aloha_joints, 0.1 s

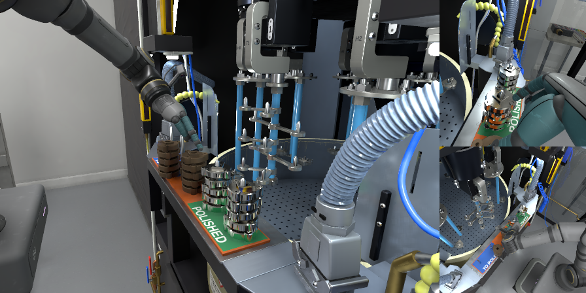R joints 45 29 76 113 104 -86 -10, 486 -8 1004, 53 -12 -84, -21 -98 0, 49, tips 12 -2 105, 12 81 106, 6 38 57. Torso joints 523. Base. Camera 283 -549 1163, 41 86 -29, 90 -43 1
[0.787, 0.501, 1.320, 1.977, 1.815, -1.496, -0.169, 0.61, 0.012, -0.002, 0.105, 0.012, 0.081, 0.106, 0.006, 0.038, 0.057, 0.523, 0.000, 0.000, 0.000]

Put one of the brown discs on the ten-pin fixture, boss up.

[0.587, 0.525, 1.324, 1.969, 1.851, -1.588, -0.082, 0.69, 0.013, -0.008, 0.104, 0.013, 0.086, 0.105, 0.006, 0.037, 0.060, 0.523, 0.000, 0.000, 0.000]
